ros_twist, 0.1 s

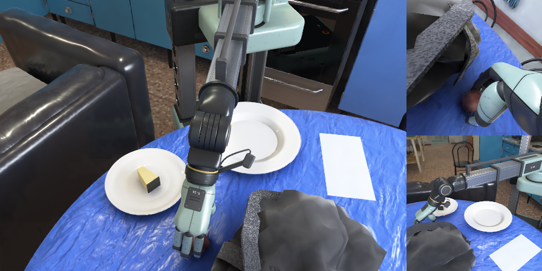R 789 -383 23, 0 0 -100, 82 -57 0, 41, tips 15 21 124, 21 77 125, 4 77 125, -13 74 122. Camera 1120 -474 677, -67 20 -71, 29 96 0

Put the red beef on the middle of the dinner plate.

twist: {linear: {x: -0.002, y: -0.001, z: 0.054}, angular: {x: 0.00, y: 0.00, z: 0.00}}
gripper: {position: 0.025}
thumb: {thumb_x: -0.002, thumb_y: 0.012, thumb_z: 0.000}
index: {index_x: 0.000, index_y: 0.000, index_z: 0.000}
middle: {middle_x: 0.000, middle_y: 0.000, middle_z: 0.000}
ring: {ring_x: 0.000, ring_y: 0.000, ring_z: 0.000}
